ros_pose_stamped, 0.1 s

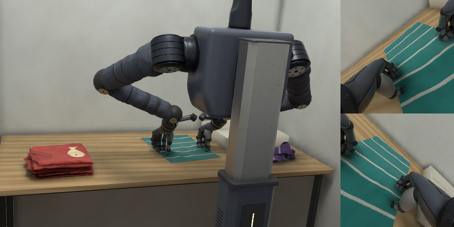R 492 -121 16, 1 4 -100, 99 16 2, 36, tips 15 20 124, 21 72 125, 4 72 125, -13 71 122, -28 75 109. L 467 72 16, 2 -4 -100, -100 -8 -1, 36, tips 15 -21 124, 21 -71 125, 4 -72 125, -12 -72 122, -27 -72 109. Base. Camera -1134 630 610, 91 -32 -24, -32 -95 7
right_pose: {position: {x: 0.4916, y: -0.1209, z: 0.0157}, orientation: {x: -0.649, y: -0.761, z: -0.019, w: 0.009}}
right_gripper: {position: 0.0364}
right_thumb: {thumb_x: 0.0151, thumb_y: 0.0203, thumb_z: 0.1244}
right_index: {index_x: 0.0209, index_y: 0.0719, index_z: 0.1252}
right_middle: {middle_x: 0.0041, middle_y: 0.0716, middle_z: 0.1252}
right_ring: {ring_x: -0.0128, ring_y: 0.0706, ring_z: 0.1220}
right_little: {little_x: -0.0277, little_y: 0.0754, little_z: 0.1095}
left_pose: {position: {x: 0.4671, y: 0.0716, z: 0.0156}, orientation: {x: 0.735, y: -0.677, z: 0.019, w: 0.008}}
left_gripper: {position: 0.0357}
left_thumb: {thumb_x: 0.0149, thumb_y: -0.0206, thumb_z: 0.1245}
left_index: {index_x: 0.0208, index_y: -0.0706, index_z: 0.1254}
left_middle: {middle_x: 0.0044, middle_y: -0.0719, middle_z: 0.1251}
left_ring: {ring_x: -0.0123, ring_y: -0.0718, ring_z: 0.1217}
left_little: {little_x: -0.0273, little_y: -0.0724, little_z: 0.1087}
base: {forward: 0.0000, left: 0.0000, turn_left: 0.000}

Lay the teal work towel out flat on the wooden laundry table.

right_pose: {position: {x: 0.4936, y: -0.1210, z: 0.0145}, orientation: {x: -0.649, y: -0.761, z: -0.019, w: 0.009}}
right_gripper: {position: 0.0285}
right_thumb: {thumb_x: 0.0151, thumb_y: 0.0235, thumb_z: 0.1242}
right_index: {index_x: 0.0209, index_y: 0.0678, index_z: 0.1252}
right_middle: {middle_x: 0.0041, middle_y: 0.0665, middle_z: 0.1252}
right_ring: {ring_x: -0.0128, ring_y: 0.0645, ring_z: 0.1220}
right_little: {little_x: -0.0277, little_y: 0.0712, little_z: 0.1095}
left_pose: {position: {x: 0.4698, y: 0.0726, z: 0.0144}, orientation: {x: 0.735, y: -0.677, z: 0.019, w: 0.008}}
left_gripper: {position: 0.0277}
left_thumb: {thumb_x: 0.0149, thumb_y: -0.0251, thumb_z: 0.1244}
left_index: {index_x: 0.0208, index_y: -0.0656, index_z: 0.1254}
left_middle: {middle_x: 0.0044, middle_y: -0.0674, middle_z: 0.1251}
left_ring: {ring_x: -0.0123, ring_y: -0.0667, ring_z: 0.1217}
left_little: {little_x: -0.0273, little_y: -0.0674, little_z: 0.1087}
base: {forward: -0.0001, left: 0.0000, turn_left: 0.000}
